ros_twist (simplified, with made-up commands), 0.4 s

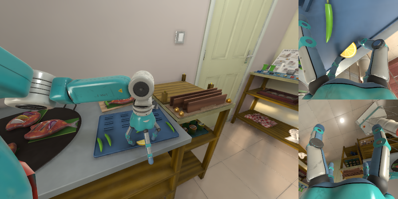R 301 -379 423, 0 0 -100, 0 100 0, 126, tips 0 -73 123, 72 0 123, 0 72 123, -72 0 123. L 356 265 16, 0 1 -100, 84 -54 -1, 61, tips 0 39 123, 95 0 109, 0 -36 123, -91 0 113. Base. Head 40 27. Camera 146 59 332, 68 57 -45, 64 -77 0

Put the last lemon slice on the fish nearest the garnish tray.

right_twist: {linear: {x: 0.000, y: 0.000, z: 0.000}, angular: {x: 0.00, y: 0.00, z: 0.00}}
right_gripper: {position: 0.126}
right_thumb: {thumb_x: 0.000, thumb_y: 0.000, thumb_z: 0.000}
right_index: {index_x: 0.000, index_y: 0.000, index_z: 0.000}
right_middle: {middle_x: 0.000, middle_y: 0.000, middle_z: 0.000}
right_ring: {ring_x: 0.000, ring_y: 0.000, ring_z: 0.000}
left_twist: {linear: {x: -0.001, y: -0.001, z: 0.026}, angular: {x: -0.02, y: -0.01, z: 0.02}}
left_gripper: {position: 0.036}
left_thumb: {thumb_x: 0.000, thumb_y: -0.028, thumb_z: -0.005}
left_index: {index_x: -0.013, index_y: 0.000, index_z: 0.011}
left_middle: {middle_x: 0.000, middle_y: 0.036, middle_z: -0.008}
left_ring: {ring_x: 0.014, ring_y: 0.000, ring_z: 0.013}
cmd_vel: {linear: {x: 0.000, y: 0.000}, angular: {z: 0.000}}
head: {pan: 0.00, tilt: 0.00}
